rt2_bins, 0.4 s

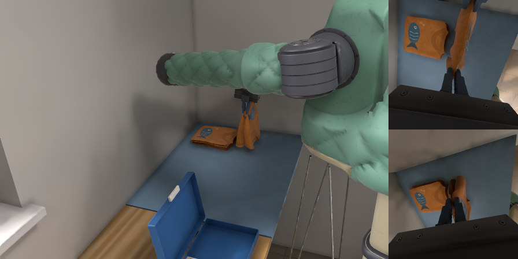R 780 -381 230, 12 5 -99, -89 -43 -14, 8. L 721 -255 230, 20 -9 -98, -89 -43 -14, 6. Base. Camera -431 1033 1008, 68 -57 -45, -66 -75 -5

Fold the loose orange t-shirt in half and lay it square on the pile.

0 128 128 127 128 127 128 236 129 128 128 128 128 128 238 128 128 128
